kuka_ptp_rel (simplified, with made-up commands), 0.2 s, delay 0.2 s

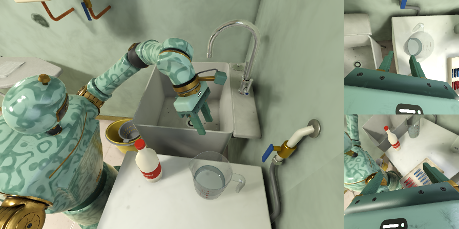R joints 36 103 51 89 -88 144 -67, 356 -387 1170, 31 66 -69, 83 -54 -15, 110. L joints 146 16 -89 69 -108 106 1, 660 41 1049, 37 -22 -90, -39 -92 6, 45. Torso joints 89. Camera 634 -264 1447, -14 64 -75, 99 10 -10

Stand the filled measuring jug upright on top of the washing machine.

; hold
